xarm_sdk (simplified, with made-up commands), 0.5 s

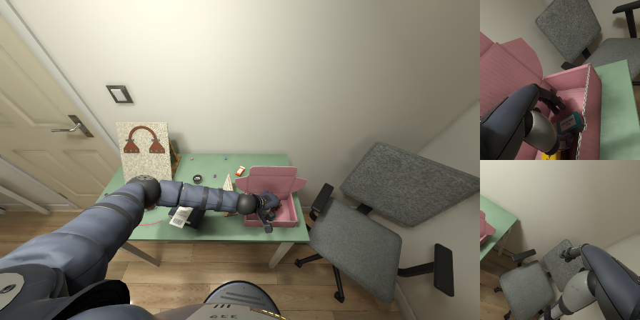R 330 -493 526, 0 0 -100, 100 0 0, 96, tips 15 -12 123, 23 106 124, 6 106 125, -10 40 67, -22 39 60. L 466 -79 38, 9 -11 -99, -65 75 -14, 42, tips 15 -17 125, 24 -74 125, 7 -74 125, -10 -41 66, -21 -39 60. Base. Head 8 47. Camera 129 11 713, 68 9 -73, 14 -99 0
right.set_servo_cartesian([330.0, -492.9, 526.0, -180.0, -0.1, 90.1])
right.set_gripper_position(850)
right.move_thumb(15.1, -12.3, 123.0)
right.move_index(23.3, 105.5, 124.3)
right.move_middle(5.9, 106.3, 125.3)
right.move_ring(-9.7, 39.7, 66.6)
right.move_little(-21.5, 39.4, 59.9)
left.set_servo_cartesian([465.7, -79.4, 38.0, -171.8, 0.0, -138.9])
left.set_gripper_position(372)
left.move_thumb(14.9, -16.9, 124.6)
left.move_index(24.2, -74.1, 125.2)
left.move_middle(6.6, -73.7, 125.5)
left.move_ring(-9.8, -40.6, 65.7)
left.move_little(-20.9, -39.3, 59.5)
base.move(0.0, 0.0, 0.0)
head.move(7.9, 47.0)

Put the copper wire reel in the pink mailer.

right.set_servo_cartesian([329.8, -492.9, 526.1, -180.0, -0.1, 90.1])
right.move_thumb(14.9, -12.0, 123.1)
right.move_index(23.1, 105.6, 124.2)
right.move_ring(-9.7, 39.7, 66.5)
right.move_little(-21.4, 39.4, 59.8)
left.set_servo_cartesian([455.7, -25.9, 119.5, -174.8, -3.0, -137.3])
left.set_gripper_position(582)
left.move_thumb(14.9, -5.6, 124.5)
left.move_index(24.2, -86.9, 125.2)
left.move_middle(6.6, -87.5, 125.5)
left.move_ring(-9.8, -40.4, 64.8)
left.move_little(-21.4, -39.3, 58.9)
head.move(7.7, 47.0)
